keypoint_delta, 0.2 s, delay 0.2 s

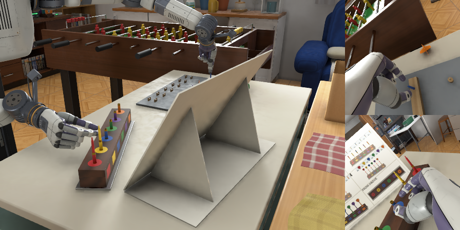R -206 368 759, 94 28 18, 19 0 -98, 8, tips 15 31 124, 15 63 125, 7 44 75, -10 41 66, -22 39 59. L 166 384 1395, 0 100 0, -21 0 -98, 10, tips 15 -29 124, 15 -65 125, 7 -43 74, -10 -40 66, -21 -39 60. Base. Camera 448, 0 40 92, 100 0 0

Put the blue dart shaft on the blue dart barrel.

R500500500502500495500500504t500500500i500500500m500500500r500500500l500500500 L500522500499500497501499506t500500500i500499500m500500500r500500500l500500500 B500500500
